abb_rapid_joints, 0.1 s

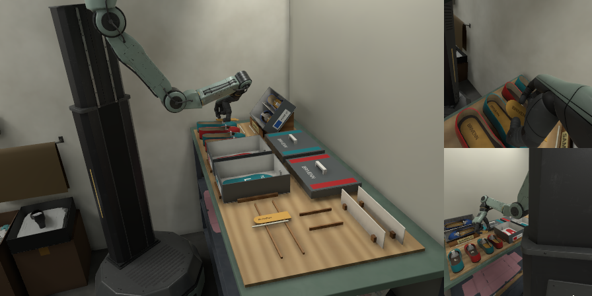R joints -62 25 77 39 -113 -84, 200 471 143, -6 -15 -99, -95 32 1, 21, tips 22 28 129, 23 83 131, 8 52 82, -13 50 73. Torso joints 767. Base. Camera 1350 -801 767, -62 67 -41, 76 65 -7
MoveAbsJ [-62.0,25.0,77.3,39.0,-112.8,-83.8], vmax, fine, tool0;
g_MoveTo 20.8;
Set_thumb [22.2,28.0,129.0];
Set_index [22.6,83.4,130.6];
Set_middle [8.1,52.5,82.5];
Set_ring [-13.1,49.8,73.5];
Set_torso [766.6];
Set_base [0.0,0.0,0.0];

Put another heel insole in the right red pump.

MoveAbsJ [-64.3,24.7,77.5,40.3,-111.6,-76.4], vmax, fine, tool0;
g_MoveTo 17.7;
Set_thumb [22.2,29.6,128.6];
Set_index [22.6,80.4,129.5];
Set_middle [8.1,52.5,83.2];
Set_ring [-13.1,49.8,73.4];
